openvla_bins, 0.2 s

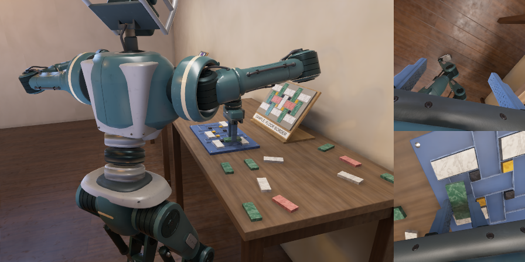R 146 22 1143, 3 93 36, -20 -34 92, 29. L -411 -140 1319, 2 93 36, 86 -20 46, 110. Base. Camera 485, -3 -93 -36

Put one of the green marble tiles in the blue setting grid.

123 128 134 127 118 123 2 128 128 128 128 128 128 255 128 128 128
